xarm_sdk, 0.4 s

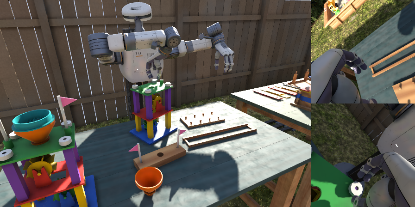R 385 -44 288, -1 0 -100, -91 -42 0, 36, tips 15 21 124, 24 72 125, 6 73 125, -10 41 66, -22 39 60. L 479 320 303, 0 0 -100, -100 0 0, 60, tips 15 -9 124, 24 -84 125, 6 -84 125, -10 -40 66, -22 -40 59. Base. Camera 1243 -389 529, -85 34 -40, 39 92 -4
right.set_servo_cartesian([385.3, -43.7, 288.2, 179.8, 0.2, -65.2])
right.set_gripper_position(320)
right.move_thumb(15.1, 21.3, 124.4)
right.move_index(23.8, 72.5, 125.4)
right.move_middle(6.4, 72.6, 125.2)
right.move_ring(-10.3, 40.7, 66.0)
right.move_little(-21.7, 38.7, 59.8)
left.set_servo_cartesian([479.5, 320.2, 302.6, -180.0, -0.1, -89.8])
left.set_gripper_position(532)
left.move_thumb(14.9, -9.2, 124.4)
left.move_index(23.9, -84.2, 125.5)
left.move_middle(6.1, -84.3, 125.3)
left.move_ring(-9.6, -40.2, 65.6)
left.move_little(-21.6, -39.5, 59.0)
base.move(0.0, 0.0, 0.0)

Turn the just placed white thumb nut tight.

right.set_servo_cartesian([385.8, -44.2, 275.6, 179.9, 0.2, -65.4])
right.set_gripper_position(322)
right.move_thumb(15.1, 21.2, 124.4)
right.move_index(23.8, 72.7, 125.4)
right.move_middle(6.4, 72.8, 125.2)
right.move_ring(-10.3, 41.0, 65.5)
right.move_little(-21.5, 38.7, 59.8)
left.set_servo_cartesian([479.4, 320.0, 302.3, -179.9, -0.2, -89.8])
left.set_gripper_position(531)
left.move_thumb(14.8, -9.1, 124.4)
left.move_index(23.8, -84.8, 125.5)
left.move_middle(6.1, -84.6, 125.4)
left.move_ring(-9.6, -40.3, 64.8)
left.move_little(-21.4, -39.5, 59.1)
base.move(0.1, 0.1, 0.0)
